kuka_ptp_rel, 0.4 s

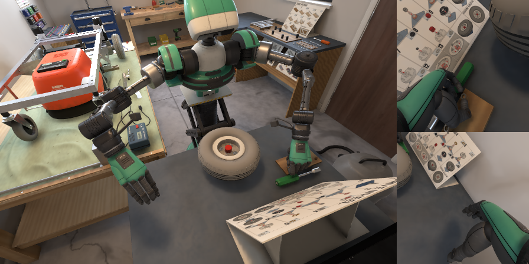R joints 76 65 -44 74 89 -78 -25, 583 -436 194, 0 0 -100, 89 46 0, 95, tips 15 -8 124, 21 102 126, 4 102 125, -12 103 122, -27 100 104. L joints 93 41 -99 84 76 -41 18, 622 120 17, 1 -1 -100, -85 53 -1, 8, tips 18 -30 106, 18 -63 108, 6 -43 72, -10 -41 62, -22 -39 57. Torso joints 231. Base. Camera 939 -349 690, -70 20 -69, 34 94 -7

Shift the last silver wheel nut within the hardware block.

R: GRIP(95.4)
L: PTP_REL {A1 1.64, A2 0.61, A3 1.33, A4 1.17, A5 1.13, A6 -2.53, A7 -0.28}
L: GRIP(8.2)
L: SET_middle({middle_x 0.0, middle_y 0.2, middle_z 2.0})
L: SET_ring({ring_x 0.0, ring_y 0.3, ring_z 2.3})
L: SET_little({little_x 0.5, little_y 0.4, little_z 1.2})
